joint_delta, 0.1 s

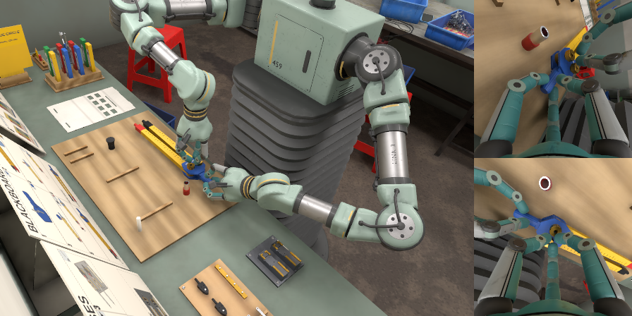R joints 95 22 -112 123 -122 84 -15, 371 -66 870, 0 0 -100, 4 -100 0, 7, tips 0 -12 146, 10 6 146, -10 6 147. L joints 43 46 -79 120 -115 32 -35, 363 3 830, 9 -86 -50, 4 -49 87, 14, tips 0 15 147, 14 -8 147, -14 -7 147. Torso joints 361. Base. Camera 855 556 1586, -54 -51 -67, -74 66 10

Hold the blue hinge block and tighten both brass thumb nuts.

R532487461494532449242501t500500500i500500501m500500500 L499501499498500501500514t500500500i460503473m542498472 B500500500
